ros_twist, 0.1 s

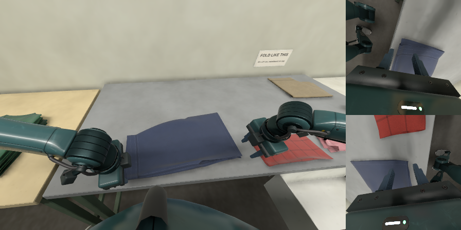R 367 -321 920, 25 0 -97, -96 -14 -25, 50. L 324 129 919, 23 -2 -97, 96 14 23, 50. Base. Head -6 42. Camera 112 -9 1340, 74 -8 -67, -10 -99 0

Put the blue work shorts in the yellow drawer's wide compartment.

right_twist: {linear: {x: 0.002, y: -0.003, z: 0.009}, angular: {x: 0.00, y: 0.04, z: 0.00}}
right_gripper: {position: 0.050}
left_twist: {linear: {x: 0.001, y: 0.000, z: 0.003}, angular: {x: -0.02, y: 0.01, z: 0.05}}
left_gripper: {position: 0.050}
cmd_vel: {linear: {x: 0.000, y: 0.000}, angular: {z: 0.00}}
head: {pan: 0.00, tilt: 0.00}
